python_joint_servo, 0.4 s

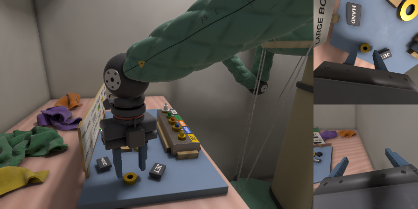R joints -6 8 -24 141 -26 -70 5, 595 -126 300, 93 -6 -37, 7 -94 34, 110. L joints 56 71 -85 91 77 -63 -33, 675 611 59, 0 0 -100, -82 -57 0, 44. Torso joints 886. Camera 577 941 322, 11 -94 -31, -99 -12 1
right.servo_j([-0.113, 0.147, -0.411, 2.456, -0.449, -1.214, 0.082])
right.gripper.move(0.110)
left.servo_j([0.981, 1.245, -1.479, 1.596, 1.352, -1.104, -0.572])
left.gripper.move(0.044)
torso.move(0.886)

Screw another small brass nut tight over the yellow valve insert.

left.servo_j([0.957, 1.223, -1.482, 1.564, 1.347, -1.079, -0.578])
left.gripper.move(0.022)
